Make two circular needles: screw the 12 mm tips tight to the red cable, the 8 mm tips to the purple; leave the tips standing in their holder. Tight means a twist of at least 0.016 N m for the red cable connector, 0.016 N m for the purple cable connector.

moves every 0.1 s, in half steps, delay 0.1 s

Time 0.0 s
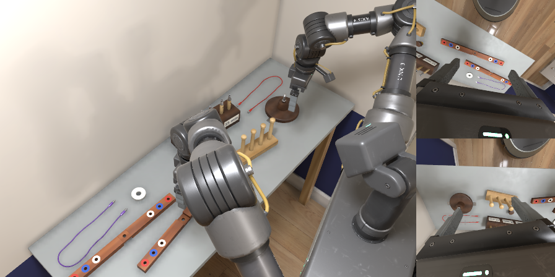C550 R578744499500600500453500412110e635655484 L493727400500600500453500412110e504629339

hold
B500500497
B500500488
B500500475
R504500500 B500500462
B500500451
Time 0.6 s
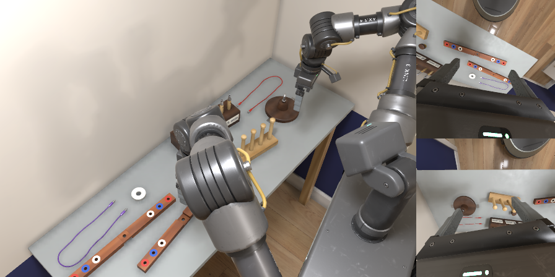C550 R585744499500600500449500414110e639654483 L495728404500600500449500414110e504629341

L503500502 B500500441
L503500502 B500500434
B500500427
R501498498 B500500422
B500500419
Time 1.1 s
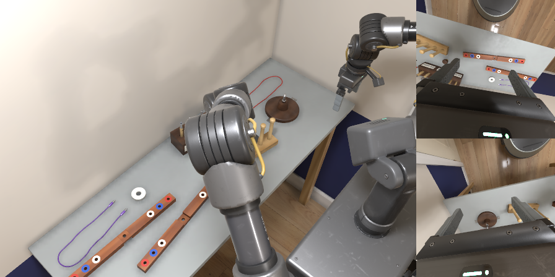C550 R627744496500600500428500430110e676655464 L515728427500600500428500430110e507629365

R503500499 L503498499 B500500420
B500500421
B500500424
B500500431
B500500437
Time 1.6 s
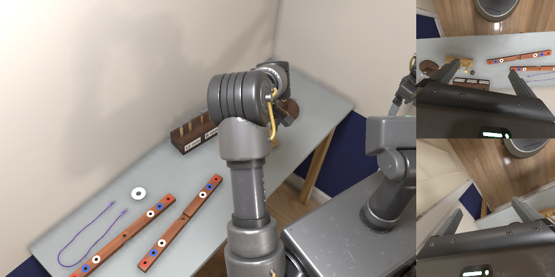C550 R668744480500600500412500453110e707655435 L542727445500600500412500453110e518629387

B500500447
L497500498 B500500458
R496498500 B500500469
B500500481
R495498501 L496500500 B502500495
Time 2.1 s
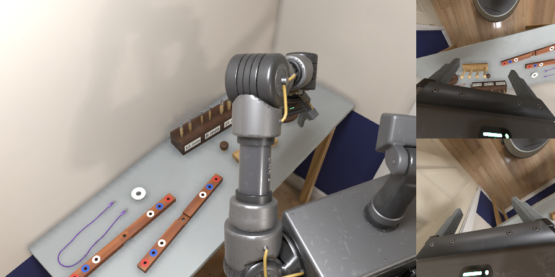C550 R687744467500600500406500466110e719655418 L558727450500600500406500466110e525629397

R496500502 L496500500 B510500512
B523501529
R493502508 L492504507 B537502546
B548503559
R490502510 B555503566
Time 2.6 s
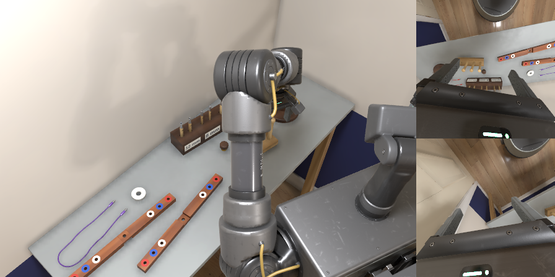C550 R666744490500600500411500455110e703655446 L539727458500600500411500455110e513629401

R493500505 B557503567
L499498495 B555503565
B547503558
B536502544
B523501527
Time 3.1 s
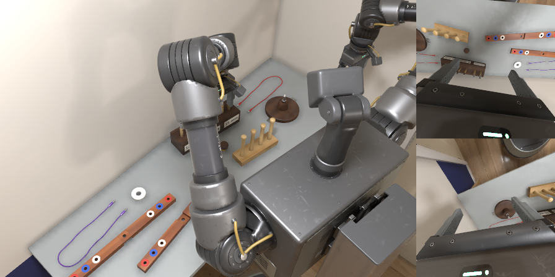C550 R618744528501600500423500437110e666654492 L502728468500600500423500437110e490629406

L507496495
R514498492 L512494495
hold
R505498496
L495502501
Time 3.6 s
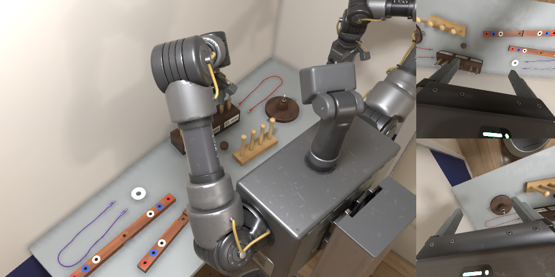C550 R617744528500600500424500436110e664655494 L501727468500600500423500436110e488629407

hold
hold
hold
hold
hold
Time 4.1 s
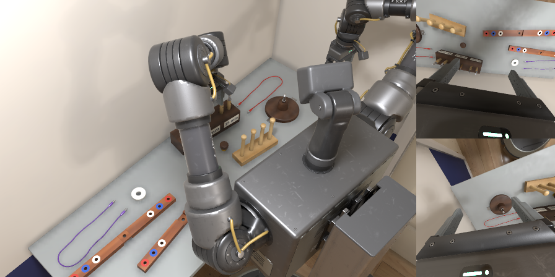C550 R616744529500600500424500435110e663655494 L501727468500600500424500435110e488629407

hold
hold
Re508518507
Re515532511
R504500498499498502496e521538507 L504502500501502498496
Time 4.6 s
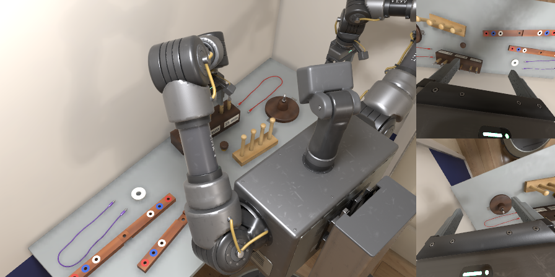C550 R616744529500600500424500435110e665658495 L500727468500600500424500435110e488629407

R514500492494486510500e530526487 L513514505502506489500
R521500484488474521500e545524470 L522528510503510479500
R523502476486460533496 L534540513505514466496
R513508473485450542500 L545546514508514458500
R502516473488442546496 L550546517510514455496
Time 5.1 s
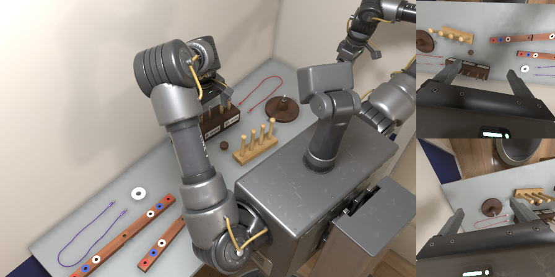C550 R620744525481597488444479420102e677668489 L507734470520598503420518443102e476636410

R490520478493440544500 L550542517511510453500
R475522479500440544496 L550536517511506449496
R465520480503442543500 L548528513511502449500
R457520482507442543496 L545522514511500449496
R451522486510442543500 L544516516513496450500
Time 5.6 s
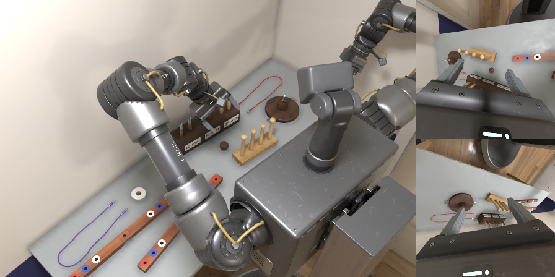C550 R614750520456585470501468405090e681678489 L519743475558581509433555450090e455656413

R447522488515442543496 L542514519511492449496
R441520490516442544500 L537508519511488449500
R438518492521442544496 L531504518510484450496
R437520494523446541500 L524502518509482452500
R437520496524448539496e464640546 L519500520506480453496
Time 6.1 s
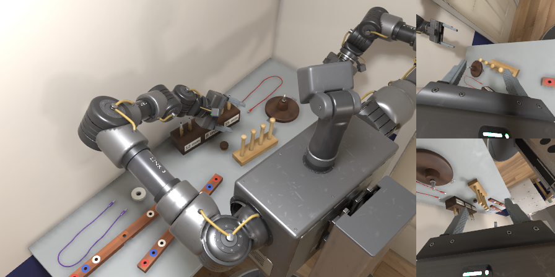C550 R600755517445572457555492417082e677693497 L528745479584548523467581451082e440682411

R438518499524450539500e453636549 L513498521505478455500
R436516500526448538496e445590547 L507498525504474456496
R435516502529446537500e442544545 L500498523503472455500
R434518503531446538496e440528544 L493500521503470455496
R436518507531448538500e439520541 L486500524502468457500
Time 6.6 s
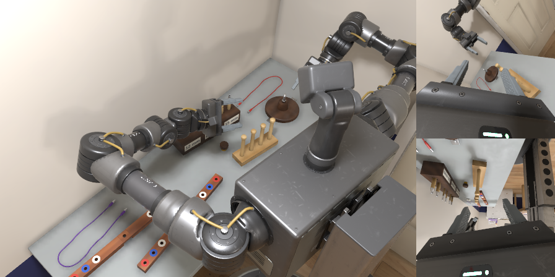C550 R586759517444564448580526446070e668713506 L530745485589517542506587451070e434703408

R438520511534448538496e438512540 L482504527498466460496
R441520515535448539500e436506539 L478506527495464460500
R442522517536448537496e432502537 L473510524495464460496
R442522520536450537500e434494534 L466512522494464462500
R445524524538448538496e430492534 L459516523491462463496
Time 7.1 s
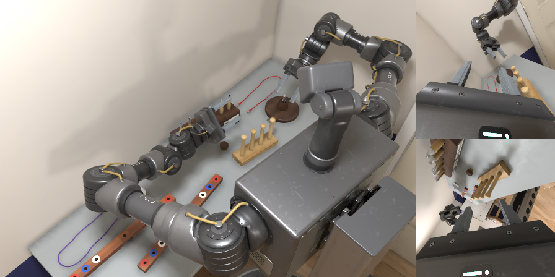C550 R571764521448563441579561496062e651716516 L524746491574490566548577458062e434728401

R448524526539448536500e428496530 L459520520489462466500
R451526529539450536496e429492528 L457526519487462467496
R452528532539450536500 L454530515487462467500
R454530536540450535496 L452534512486460469496e529566477
R456532537540448535500 L451538509486460469500
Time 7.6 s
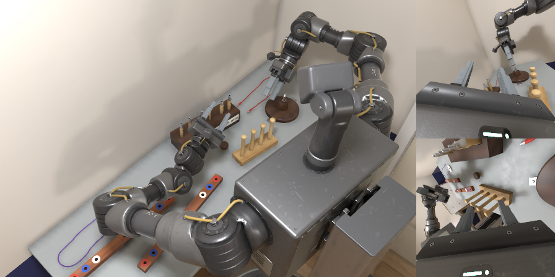C550 R558771528454566441546575548050e633714524 L513752496544480587579554472050e439747394

R457532540541448533496 L449540508485462470496
R458534541541448533500e429468512 L450546503482462471500
R459536543541450533496e434460506 L449548501482462471496
R465538545541448533500e436462507 L450552494481462473500
R467538546541448533500e434478503 L451550493481464473496
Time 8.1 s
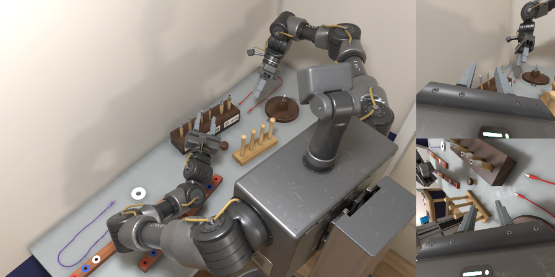C550 R547779538459573445497559581042e614708528 L500763497509487599596529495042e447762388

R469544547542448531500e436494498 L453556489479464472500
R468546548542450531500 L454556488478464474496
R470552548542450531500 L456560484478464474500
R475550543537454528497 L459552483482466476496
R481548537534458524497 L463548484482470478500
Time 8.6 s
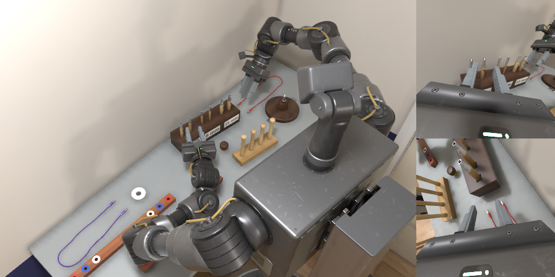C550 R539791550461580455445518581042e595708527 L488778493476508597597506524030e459774384

R489540528526468519497 L473536487486478485496
R494530519519478515500 L481524489491484488500
R496518511511490509500 L490512494497490494500
hold
hold
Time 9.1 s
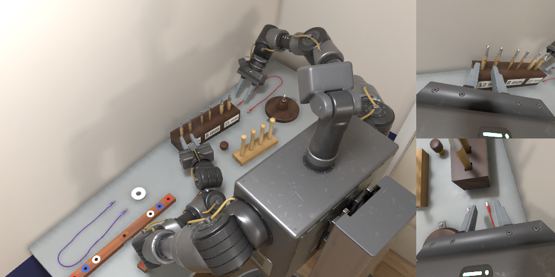C550 R537798555459582460430500572039e592712526 L484784491465517592593500536026e463777383

hold
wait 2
R500510500500494500496 L493502512
R497522501500490500500 L486506524
R496532500500488500496 L480508539e489482524
R496534500500492500496 L479510545498500499500
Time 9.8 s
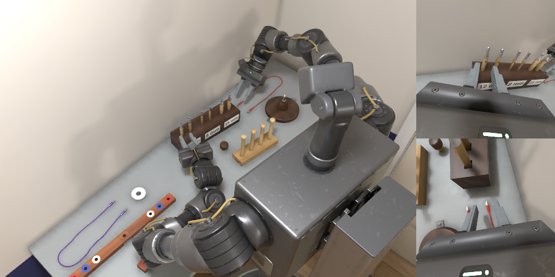C550 R537801555460582459428500569033e587715525 L482785494465517592593500536026e463776386

R498530499500496500496 L480506546
R500524500500498500496 L487506539
R500516500500500500497 L491504527
R500512500 L493504517
R500506500 L495502509
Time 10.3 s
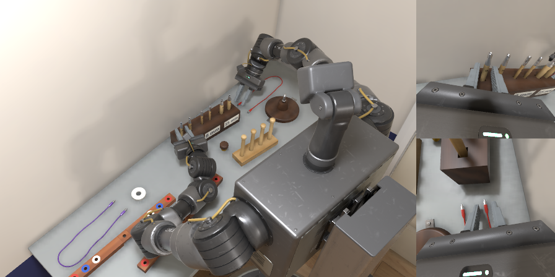C550 R536807555462582457425500567026e584720523 L478786503465517592593500536026e462773390

hold
L500498500
hold
hold
hold
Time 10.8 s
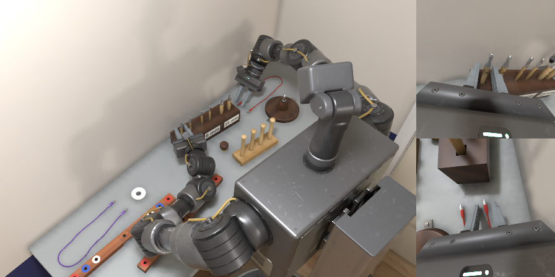C550 R536807555462582457426500567026e584721523 L478787504465518592593500536026e462773391

R500500500500500500474
hold
hold
hold
hold
hold
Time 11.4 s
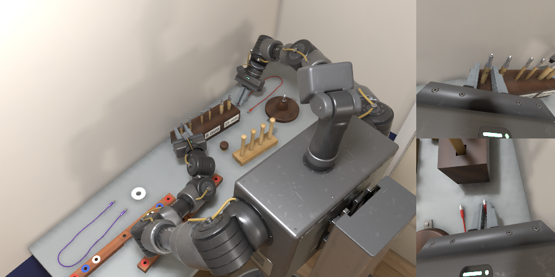C550 R536807555462582457426500567007e584721523 L478787504465518592593500536026e462773391

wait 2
R500470500 L500500500500500500496
R500436500
R502398504500504500500
R505382503499510497500 L501498498500500500496
R508370507499516497500 L501500498500500500496
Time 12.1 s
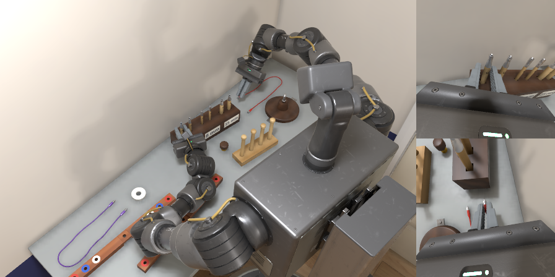C550 R536794556461582458427500568007e588711525 L478787505465518592593500536020e462773391

R508370509499522497500 L500500500500500500496
R512372511501526498500 L500500500500500500496
R512374511503530499500e576438500 L500498500500500500496
R512374511506534501500e586446494 L501498498500500500496
R512372511505538503500 L501500498500500500497
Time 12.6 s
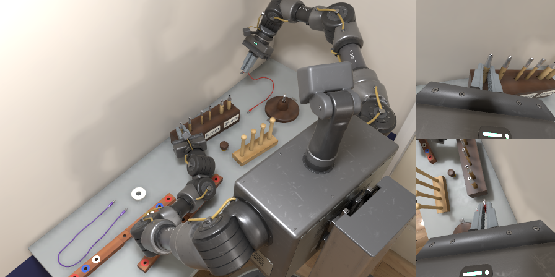C550 R539762558454583469443500582007e605690527 L478787504465518592593499536012e462773391

R511374509505540503500
R509374508506544506500 L500500500500500500497
R509374508506546506500
R510374510507548508500
R508376509506548510500
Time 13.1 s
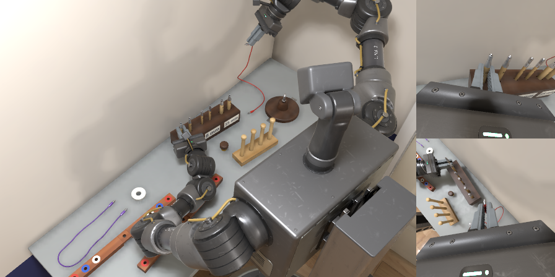C550 R542731561444582493477493597007e625679524 L478787504465518592593500536011e462773391

R508380507503550511500
R507376508501550514500
R507376508500552516500
R505378507499550518500
R505378507496550519500e505450480
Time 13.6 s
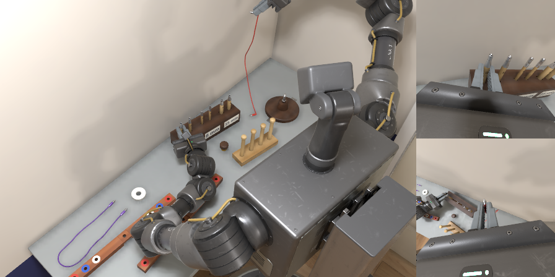C550 R544700563437575520521491597007e635671519 L478787504465518592593500536011e462773391

R504376509494548519500e500436472
R504376509491548520500e494426467
R504378509487546523500e490422462
R503382511483546525500e483424461
R507392516474546529500e478432462
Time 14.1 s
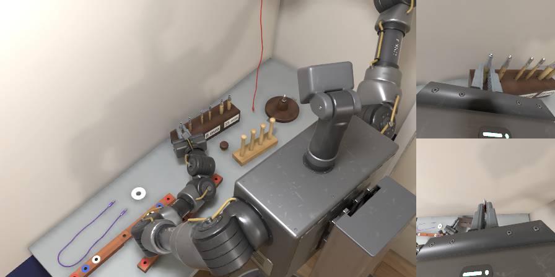C550 R545667566437566542561509578007e634652510 L478787504465518592593500536011e462773391

R511408518468548532500e474446469
R515442522462550534500e482470483
R518480524460550534500e499492495
R521526528457548535500e521520507
R522560526457544535500e536544521
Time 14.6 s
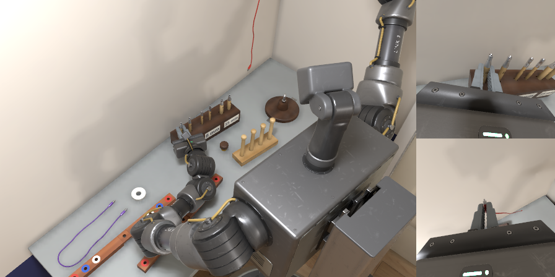C550 R549656571438563547578549538007e632646506 L478787504465518592593499536011e462773391

R517590519456536532500e542564531 L500500500
R510606510455530530500
R501614503452524528500
R491612492448520526500
R480610482445514524500
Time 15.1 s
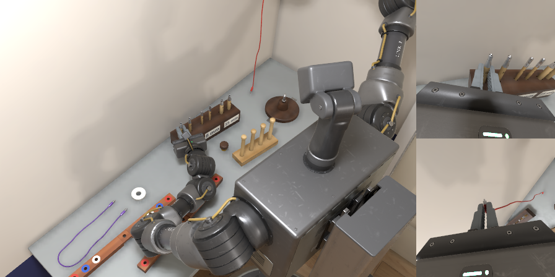C550 R551678574434564540569572498007e639659512 L478787504465518592593500536011e462773391

R473608475443512523500
R463604467442510520500
R457598462443508518500
R447592451444506514500
R440590447445506512500
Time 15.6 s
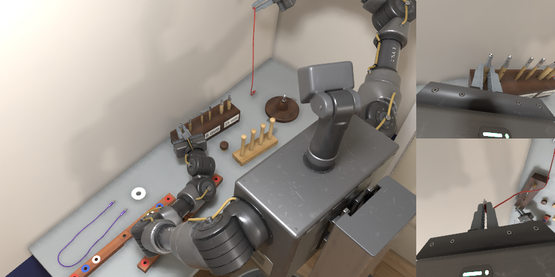C550 R542704566426566515554571456007e641675518 L478787504465518592593500536011e462773391

R434588442447506509500
R433588441449504505500
R432586438452504503500
R428582436453504501500e460542518
R427580430456506500500e454542515
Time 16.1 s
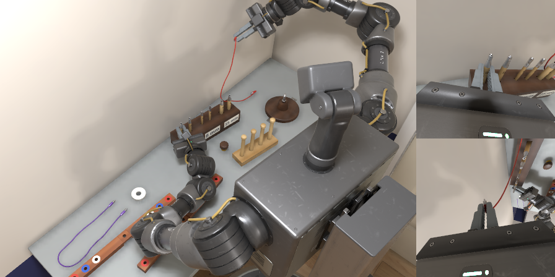C550 R526726552423563490549547427007e634687523 L478787504465518592593500536011e462773391

R425574429460506498500
R424574424464508495500
R424570424466508495500
R423566421471508495500
R420560418474510497500
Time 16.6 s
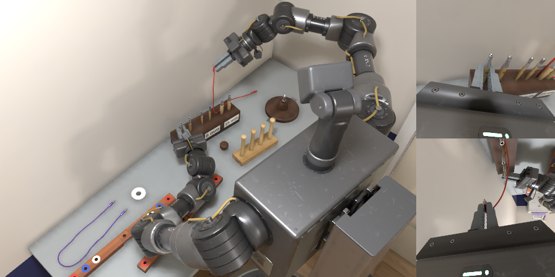C550 R508744534424560474545519413007e621699527 L478787504465518592593500536011e462773391

R419554412477510496500e438538504
R420546410481510496500
R418542409484508496500
R422542411488506498500
R435548424
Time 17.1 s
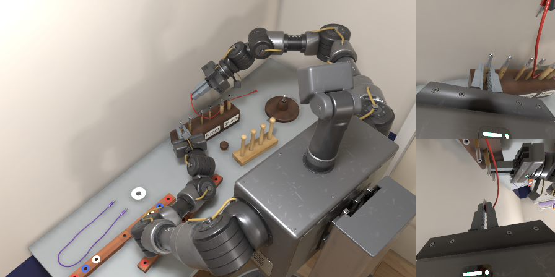C550 R485758510424558470538501407007e601711527 L478787504465518592593500536011e462773391

R451554440
R474554464
R490546485
R501528498
R502510501
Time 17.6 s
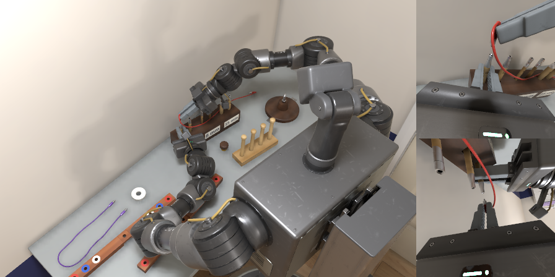C550 R479769501424557469537500407007e594719525 L478787504465518592593499536011e462773391

hold
hold
hold
hold
hold
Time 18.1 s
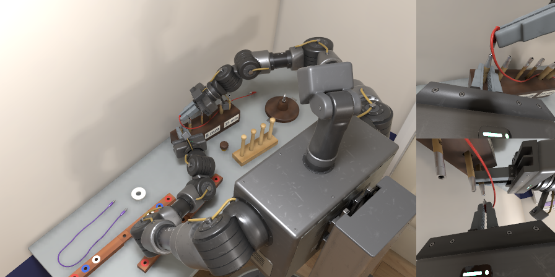C550 R479770501424557469537500407007e594720525 L478787504465518592593500536011e462773391

hold
hold
hold
hold
hold
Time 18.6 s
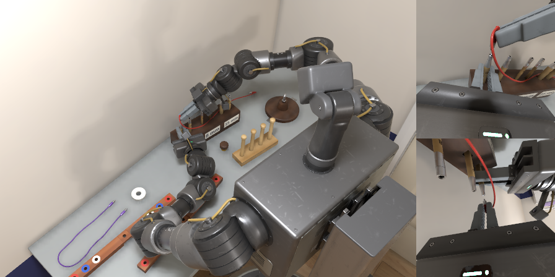C550 R479770501424557469537500407007e594720525 L478787504465518592593500536011e462773391

R502472504e504476505
R506440510500502500500
R515408522500506500500
R524396530498512499500
R532388544500520500500
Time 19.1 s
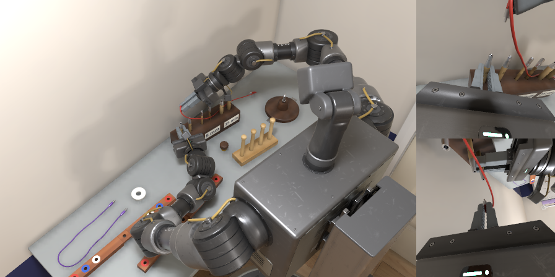C550 R481757504423557472535500406007e596713526 L478787504465518592593499536011e462773391

R528398544500528500500e540438507
R495436525500540500500
R458480501500552500500
R433516480500554500500
R432530475500546500500
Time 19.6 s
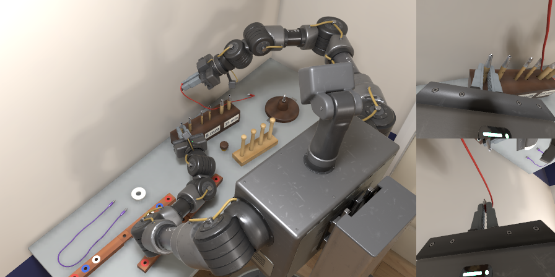C550 R478742510418557501498500400007e595703527 L478787504465518592593500536011e462773391

R445532475500534500500
R462524483500524500500
R481514489
hold
hold
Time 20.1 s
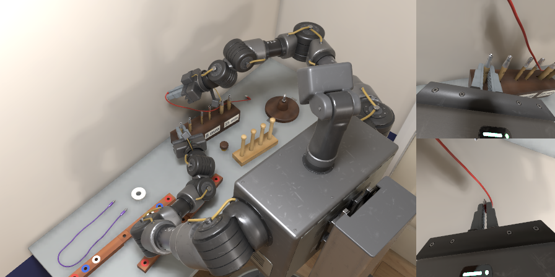C550 R470747506420557516481500402007e582705524 L478787504465518592593499536011e462773391

hold
hold
hold
hold
R500500500500502500500
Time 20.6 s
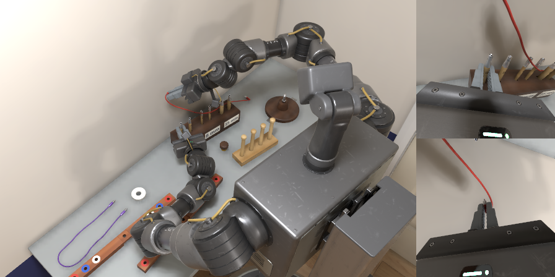C550 R470747506420557515481500402007e582705524 L478787504465518592593499536011e462773391

R501514503
R504538505
R511564504500490500500e526542503
R522582499500474500500e545554505
R530574492500456500500e558544508
